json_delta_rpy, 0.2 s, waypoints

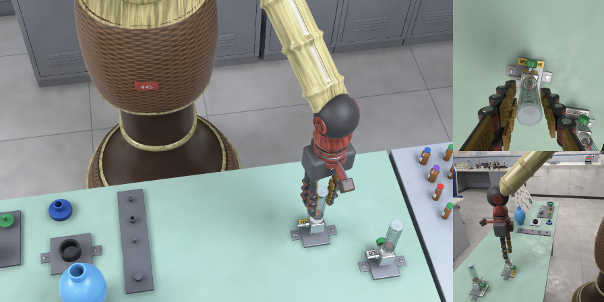R 625 389 919, 1 0 -100, -33 94 0, 33. Camera 1432 159 2202, -59 2 -81, 3 100 0

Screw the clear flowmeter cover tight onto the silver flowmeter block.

{"arm": {"position": {"x": 0.0, "y": 0.0, "z": -0.3}, "rotation": {"roll": 0.0, "pitch": 0.1, "yaw": 0.1}, "grip": 0.14}}
